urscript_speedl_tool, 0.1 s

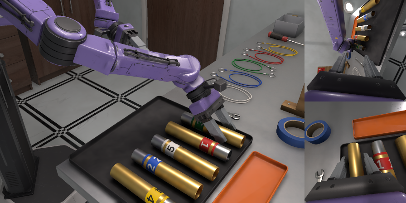R 206 523 613, 55 72 -42, -61 0 -79, 52. L -34 387 810, 60 37 -71, -32 92 22, 52. Camera 553, 0 56 83, 100 0 0

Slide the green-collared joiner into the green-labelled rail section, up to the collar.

speedl(in_tool([0.042, -0.004, -0.046, 0.00, 0.00, 0.00]), a=5) # right
rq_move(115) # right
speedl(in_tool([0.000, 0.000, 0.000, 0.00, 0.00, 0.00]), a=5) # left
rq_move(114) # left
